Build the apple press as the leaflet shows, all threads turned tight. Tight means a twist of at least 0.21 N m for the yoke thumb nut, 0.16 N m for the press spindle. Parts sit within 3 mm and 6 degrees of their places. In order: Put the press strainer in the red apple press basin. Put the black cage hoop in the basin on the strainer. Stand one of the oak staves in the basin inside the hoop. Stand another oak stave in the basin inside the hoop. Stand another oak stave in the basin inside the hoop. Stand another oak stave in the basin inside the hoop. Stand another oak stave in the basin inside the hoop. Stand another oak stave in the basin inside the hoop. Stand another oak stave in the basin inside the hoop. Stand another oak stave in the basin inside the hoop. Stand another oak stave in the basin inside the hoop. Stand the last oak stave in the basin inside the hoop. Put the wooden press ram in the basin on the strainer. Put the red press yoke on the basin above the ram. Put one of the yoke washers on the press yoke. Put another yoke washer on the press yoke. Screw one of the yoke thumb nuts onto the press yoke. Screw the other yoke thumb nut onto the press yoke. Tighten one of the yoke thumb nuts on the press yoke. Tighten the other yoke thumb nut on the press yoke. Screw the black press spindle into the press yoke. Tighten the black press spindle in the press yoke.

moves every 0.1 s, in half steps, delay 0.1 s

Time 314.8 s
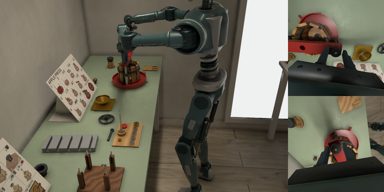C530 R471687746500600498598499482043e545625750 L465687692501600500484500401042e478625618

R500500500498382501500 L500500500500382500500
R500500500498382501500 L500500500499382498500
R500500500498382501500 L500500500499382498500
R500500500499380503500 L500500500498380501500
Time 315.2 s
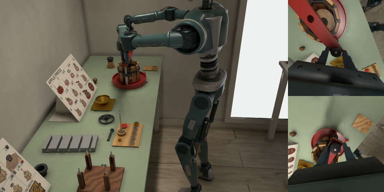C530 R471687746501600498577501564043e545625750 L465687692502600500565499424042e478626618

R500500500499380503500 L500500500498382501500
R500500500500382500500 L501500502500382500500
R500500500500382500500 L500500500500382500500
R498500501498382501500 L499500498500382500500
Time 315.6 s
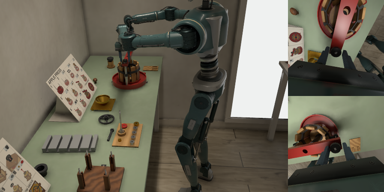C530 R471687746501600498500502600043e545625750 L465687692501600500600499501042e479627618

R498500501498382501500 L500500500500382500500
R500500500498382501500 L501500502500382500500e500500500
R500500500499382503500 L500500500498382501500
R500500500499382503500 L500500500498380501500
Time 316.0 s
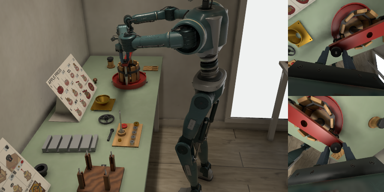C530 R471687746500600498417501556043e545624750 L465687692501600501555499584042e479627617

R500500500500382500500 L500500500500382500500
R500500500500382500500 L500500500500382500500
R500500500498382501500 L499500498500382500500
R500500500498382501500 L500500500500382500500
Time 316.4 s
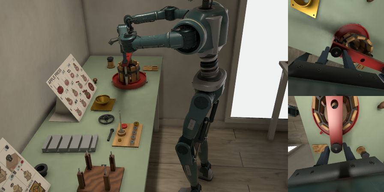C530 R471687746500600498401500483043e545624750 L465687692500600501481500598042e479628617

R500500500500382500500 L500500500500382500500
R500500500500412500500 L500500500499412498500
R500500500500458500500 L500500500499458498500
hold
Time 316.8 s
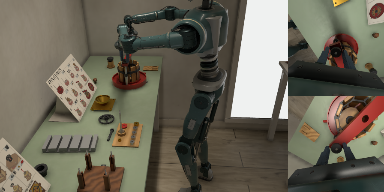C530 R471687746500600498437499423043e545624750 L465687691501600500422500562042e479630617

hold
R500500500500500500460 L500500500500502500460
R500500500500500500460 L500500500500500500460
R500500500500500500460 L500500500500500500460
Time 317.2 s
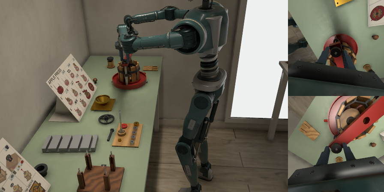C530 R471687746500600498438499421034e545624750 L465687692501600500421501561033e479630618

R500500500500502500467 L500500500500500500467
hold
R501500502500528500500 L500500500501528502500
R502500503500570500500 L500500500501572502500
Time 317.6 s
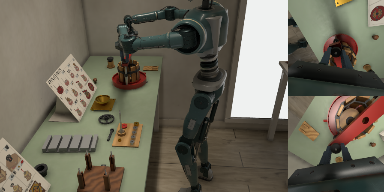C530 R471687745500600498436499423031e545624750 L465687692501600500422501562031e479630618

R502500503502600499500 L500500500500600500500
R502500503502610499500 L500500500500608500500
R502500503501610497500 L500500500500610500500
R502500503501610497500 L502500499500610500500
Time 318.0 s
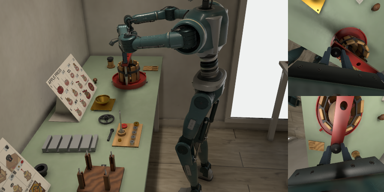C530 R471687745500600498401499483031e545624750 L465687692501600500483500598031e479629617

R502500503501612497500 L502500499500610500500
R502500503502612499500 L502500499502610499500
R502500503502610496500 L502500499502610499500
R502500503502610496500 L501500497500610500500
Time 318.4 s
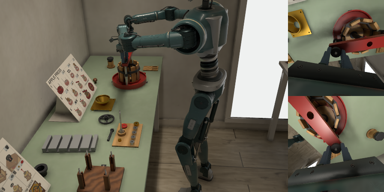C530 R471688745500600498420501559031e545625750 L465687692501600501559499581031e479628618

R502500503502612499500 L501502497500610500500
R502500503502612499500 L501502497500610500500
R502500503502610499500 L501502497500608500500
R502500503501610497500 L501502497500608500500
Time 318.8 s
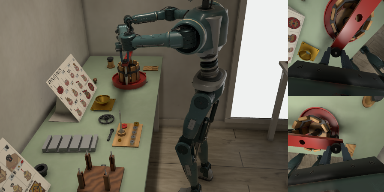C530 R471688745500600498487502599031e545625750 L465687692501600501599499513031e479627618

R502500503501612497500 L499502496500610500500
R502500503502612499500 L499502496500610500500
R502500503502610499500 L499502496500610500500
R502500503501610497500 L498502497500610500500
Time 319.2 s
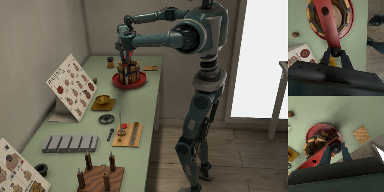C530 R471688745500600498563502578031e545625750 L465687692501600501578499437031e478626618

R502500503501612497500 L498502497498610501500
R502500503502610496500 L498502497498608501500
R502500503502588496500 L498502497500586500500
R502500503501554497500 L499502498500552500500
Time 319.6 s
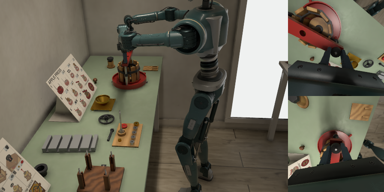C530 R471688745500600497599500511031e545626750 L465687692501600500510500401031e479625618

R502500503502532499500 L499502498500530500500
R502500503502526499500 L499500498500524500500
R502500503501524497500 L499500498500524500500
R502500503501524497500 L499500498498522501500
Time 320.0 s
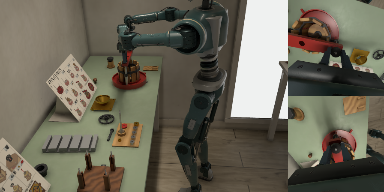C530 R471688745500600498599500486031e545626750 L465687692502600500486500401031e478625618

R502500503502524499500 L499500498498522501500
R502500503502524499500 L499500498500522500500
R502500503502522499500 L499500498500522500500
R502500503501522497500 L501500497500522500500
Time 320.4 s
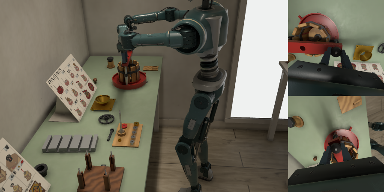C530 R471688745500600498595499470031e545626750 L465687692501600500470500405031e478625618

R502500503501518497500 L501500497500518500500
R502500503502510499500
hold
hold
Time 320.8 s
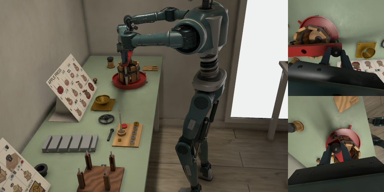C530 R471688745500600498592499462031e545626749 L465687692501600500461500408031e478625618

R502500503500508500500 L501500497498506501500
R502500503500512500500 L501500497498510501500
R502500503502514499500 L501500497500512500500
R501500502502512499500 L501500497500512500500
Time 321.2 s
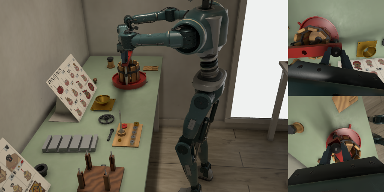C530 R471688745500600497590499457031e545626750 L465687692501600500457500410031e478625618

hold
hold
R501500502500504500540 L499500498497502499514
hold
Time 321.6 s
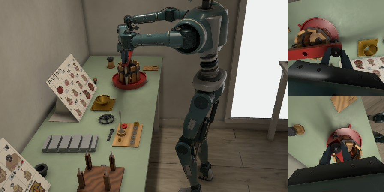C530 R471688745500600498589499454031e545626749 L465687692501600500453500411031e478625618

L499500498500500500500
R502500499
hold
hold
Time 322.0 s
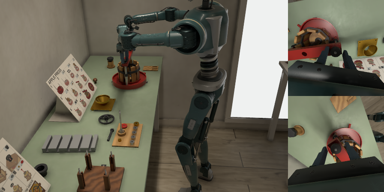C530 R471688746500600498588499453063e545626750 L465687691501600500453500412045e478625618

hold
hold
R500496500 L500496500
R500472500 L500476500
R504450507500502500500 L498452497
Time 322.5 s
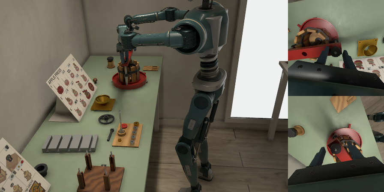C530 R471687746500600498588499453071e545626750 L465687691501600500453500412045e478625618

R525450534500508500500 L484438475
R545466566502516499500 L467438450
R559482586502522499500 L453444432
R561492589500524500500 L446450425
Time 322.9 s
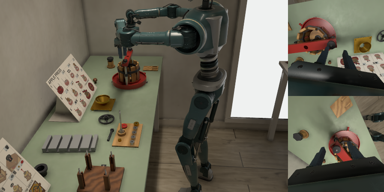C530 R478678755500600499584499446071e554621759 L460674684501600500453500412045e476617609

R559500586500522500500 L443456420498500501500
R552504576500520500500 L443458420
R542504561502514499500 L447464427
R532502546502510499500e528494517 L452468434
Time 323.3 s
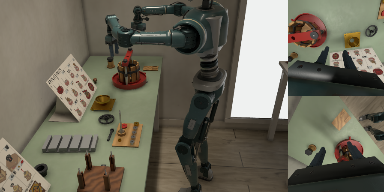C530 R489677771500600499575499434071e563622766 L449665670500600499453500412045e475614599

R518502524e518492510 L462476446
R505500508 L472482461
L484490479
hold
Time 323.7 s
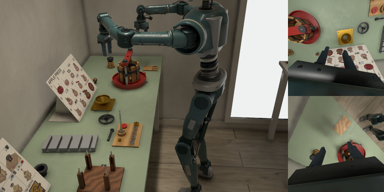C530 R493678777500600499572500431071e567621768 L441660658500600499453500412045e476612592

hold
hold
B501499502
B505495506
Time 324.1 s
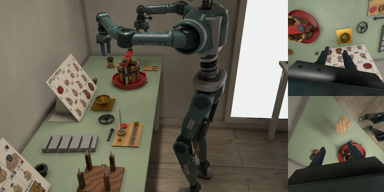C530 R493678777500600500572500431071e567620768 L440659657500600499453499412045e476612592

B511489513
B517482520
B522477526
B526473531
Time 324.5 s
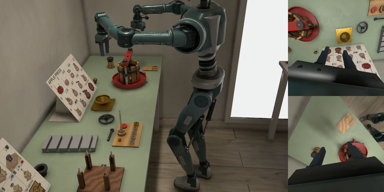C530 R485678780500600500576500434071e561621773 L437659657500600499457499410045e476612593

B530470536
B533467539
B534466541
B534465541
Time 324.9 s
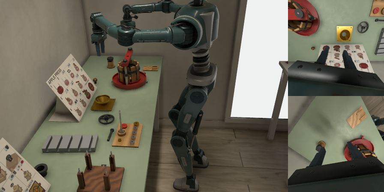C530 R464678785500600500582500443071e542621786 L430659658500600499467499405045e476612598

B534466540
B533467539
B530470536
B526473532
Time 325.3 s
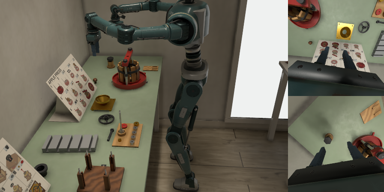C530 R441678788500600500588499453071e518621799 L423659659501600499479499402045e475612605

B522478527
B517483521
B512488514
B506494507
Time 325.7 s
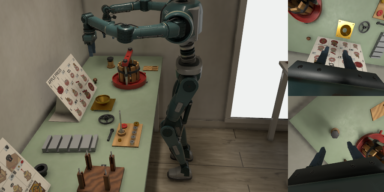C530 R427678789501600500592499460071e501621805 L418659658501600499486499401045e474612608

hold
hold
hold
hold
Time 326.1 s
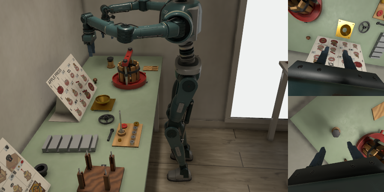C530 R426678788500600500592500461071e498621806 L418659658501600499487499401045e474612609

R498506500
R500528500500506500500
R500558498500512500500
R498584498500518500500
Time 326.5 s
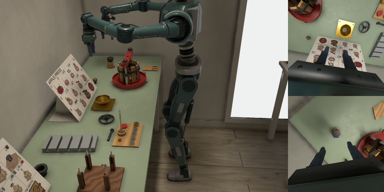C530 R426682789500600500591499458071e498622806 L418659658501600499487499401045e474612609

R496600499500522500500
R498600500500520502500
R500590500500514502500
R500570500500508500500
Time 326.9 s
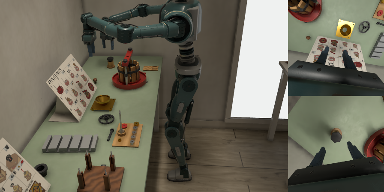C530 R425702789500600500584500446071e497630803 L418659658501600499487499401045e474612609

R498550498
R500526498
R500508500
hold
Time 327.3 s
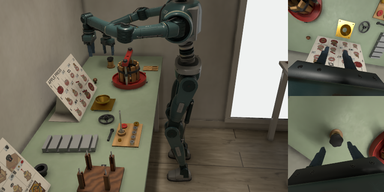C530 R425711788501600500583499444071e496636800 L418659658501600499487499401045e474612609

hold
hold
R504518501500506502500
R509538504500512502500
R509548504500510500500
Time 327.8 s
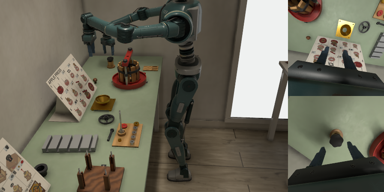C530 R425713788500600500582500442071e496636800 L418659658501600499487499401045e474612609

R502542502
R500532498
R500522500
R500510500
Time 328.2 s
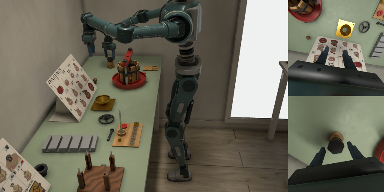C530 R427722789500600500579500439071e496641798 L418659658501600499487499401045e474612609

hold
hold
hold
R500500500500500500460
R500500500500500500460
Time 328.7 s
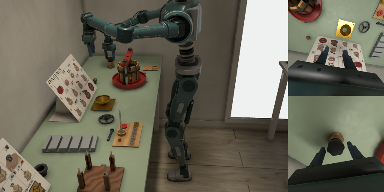C530 R427723789500600500579500439071e496641797 L418659658501600499487499401045e474612609

R500500500500500500460
R500500500500500500460
R500500500500500500490
R500500500500500500490
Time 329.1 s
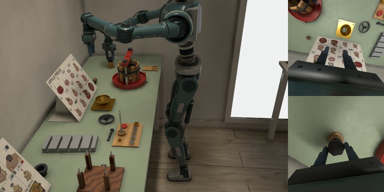C530 R427723789500600500579500439053e496641797 L418659658501600499487499401045e474612609

R500484500500500500490
R500454500
R500420500500498502500
R502398500500494500500
R508402488500478500500
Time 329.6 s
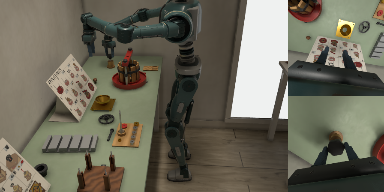C530 R427714789499600500579501439053e497637801 L418659658501600499487499401045e474612609

R516426472500456498500
R524450462502440498500
R526462459500436500500
R524468460500434500500
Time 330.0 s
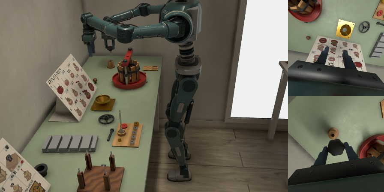C530 R430697784500600500593500464053e500629807 L418659658501600499487499401045e474612609

R522470462500434498500
R522474462500434498500
R523476464500436500500
R521476465500436500500e501482504
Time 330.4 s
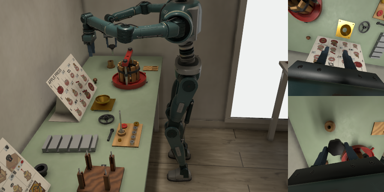C530 R435691776500600500599500513053e501627809 L418659658501600499487499401045e474612609

R521476465500436500500
R521476465500434498500
R521480466500434498500
R519480467500436500500
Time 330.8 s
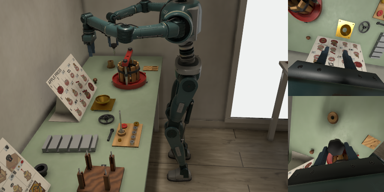C530 R439686768499600500582500558053e501624809 L418659658501600499487499401045e474612609

R519480467500436500500
R520478469500434500500
R520480469500434500500
R519480467500436500500
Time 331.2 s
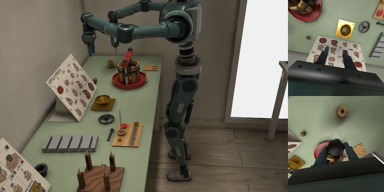C530 R443682761499600500545501589053e501622809 L418659658501600499487499401045e474612609

R519480467500436500500
R519480467500434498500
R520482469500434498500
R519482467500436500500e492488492
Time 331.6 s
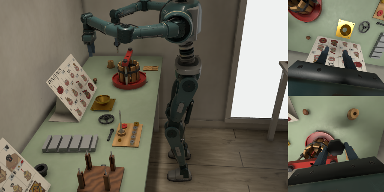C530 R447678754499600499498501600053e499621808 L418659658501600499487499401045e474612609

R519482467500436500500e492484492
R519480467500434500500
R521480466500434500500
R521480465500436500500
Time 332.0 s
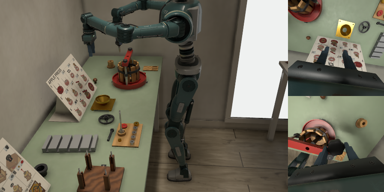C530 R452674747499600499451501587053e498618806 L418659658501600499487499401045e474612609

R521480465500436498500
R521480465500434498500
R523482464500434500500
R524482462500436500500
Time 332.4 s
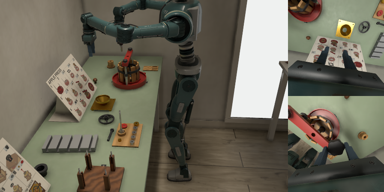C530 R456670739500600499416501555053e495617803 L418659658501600499487499401045e474612609

R524480460500436500500
R525480457500434500500
R527480455500434498500
R530484450500434498500
